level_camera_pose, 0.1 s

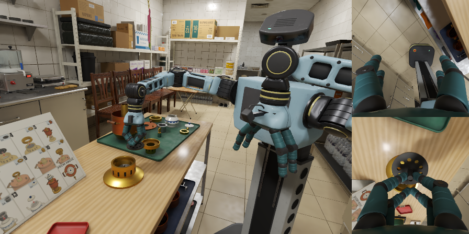R -167 371 769, -3 99 -16, 98 -1 -20, 6, tips 19 -11 130, 19 11 131, -19 5 130, -19 -5 130. L 223 226 423, 0 100 0, -50 0 87, 112, tips 19 66 131, 19 -66 131, -19 -66 131, -19 66 131. Base. Camera 510, 1 31 95, 100 -5 0
R458593442497599484598499480006t500500500i500500500m500500500r500500500 L556557356500600500450500587112t500500500i500500500m500500500r500500500 B500500500

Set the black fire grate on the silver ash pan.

R451594428496598483598500480000t500516493i500475487m500479487r500520487
